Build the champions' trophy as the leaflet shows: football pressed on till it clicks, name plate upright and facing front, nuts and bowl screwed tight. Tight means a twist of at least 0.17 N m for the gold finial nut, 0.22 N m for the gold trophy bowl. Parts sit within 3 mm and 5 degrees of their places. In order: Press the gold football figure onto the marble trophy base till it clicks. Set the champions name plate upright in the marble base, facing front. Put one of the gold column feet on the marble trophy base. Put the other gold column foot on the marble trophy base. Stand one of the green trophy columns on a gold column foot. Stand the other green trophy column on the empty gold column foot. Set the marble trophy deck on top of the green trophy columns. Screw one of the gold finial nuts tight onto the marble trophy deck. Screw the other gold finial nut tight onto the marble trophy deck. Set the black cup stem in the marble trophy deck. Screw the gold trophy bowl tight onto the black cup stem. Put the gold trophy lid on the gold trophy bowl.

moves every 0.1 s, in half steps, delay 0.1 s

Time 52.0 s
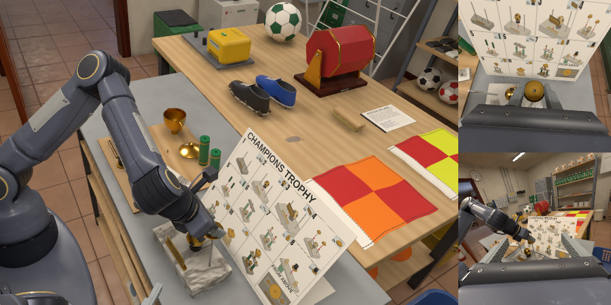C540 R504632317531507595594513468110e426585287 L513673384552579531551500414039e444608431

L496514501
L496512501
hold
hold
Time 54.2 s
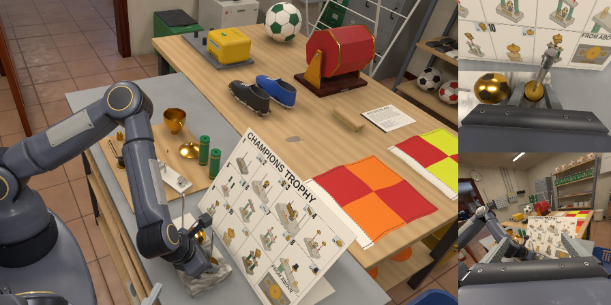C540 R504632317531507595594513468110e425585287 L513709384553579531551500414039e457624429

hold
hold
hold
hold
hold
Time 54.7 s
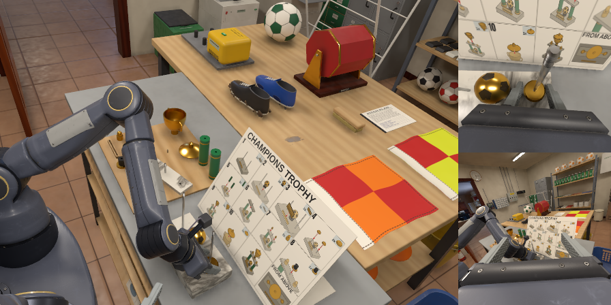C540 R504632317531507595594513468110e425585287 L513709384553579531551500414048e457624429

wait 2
L491480498
L486460493
L478444489
L475438490499498502510
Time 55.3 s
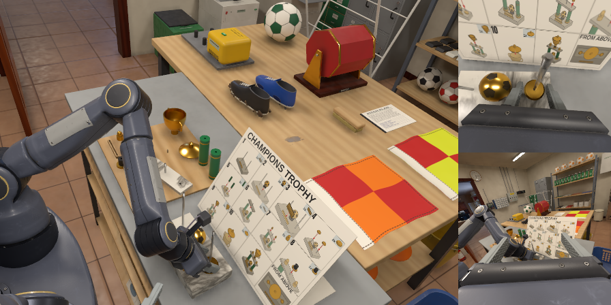C540 R504632317531507595594513468110e426585287 L512706383553579531551500414048e456622429

L471430493497496505500
L468422496494492510500
L463412500491488515500e463464518
L458404507488484518500
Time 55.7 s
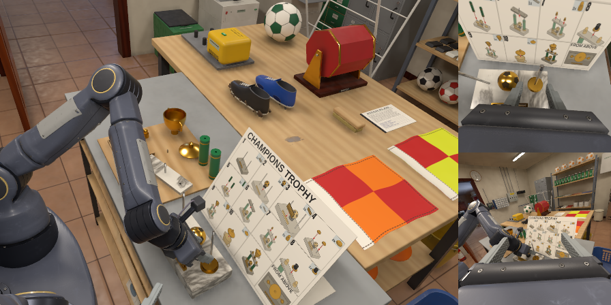C540 R504632317531507595594513468110e426585287 L507691381549582531553500415048e449614430

L456404522486480518500
L454408539486478516500
L462432568489476513500
L471454593492476508500e442484555
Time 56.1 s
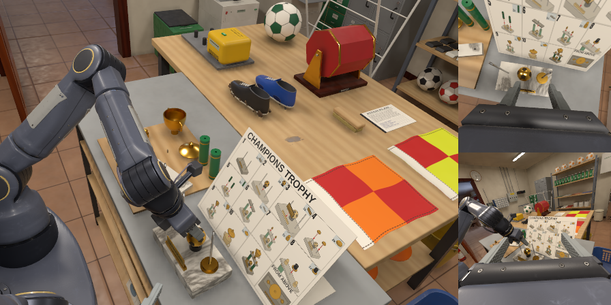C540 R504632317531507595594513468110e426585287 L498672385535589528564500423058e439606436

L479478609495478505500
L485494614499480502500
L487498615500480500500
L489498613502482499500
